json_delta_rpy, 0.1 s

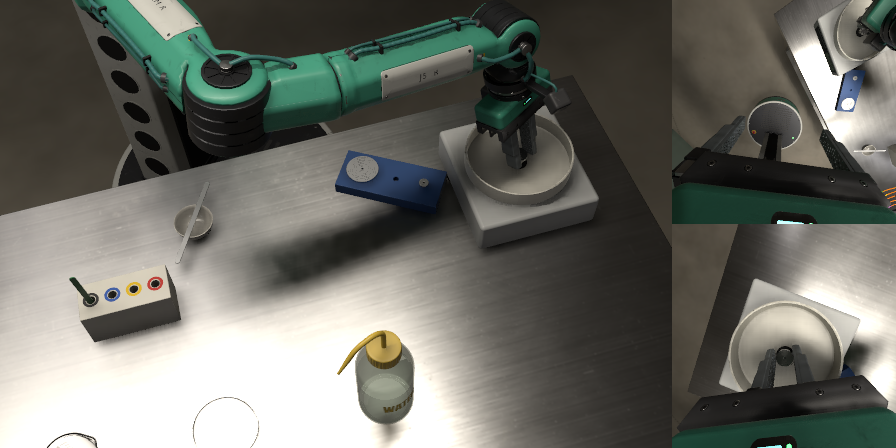R 722 -194 91, 25 -8 -96, -33 -94 -1, 25. L 501 -9 317, 0 0 -100, 0 -100 0, 110. Camera 863 -990 1097, -28 48 -83, 91 42 -6

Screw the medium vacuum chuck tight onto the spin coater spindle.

{"right": {"position": {"x": -0.6, "y": -0.4, "z": 0.1}, "rotation": {"roll": 0.0, "pitch": 0.2, "yaw": -12.7}, "grip": 0.17}, "left": {"position": {"x": 0.0, "y": 0.1, "z": 0.0}}}
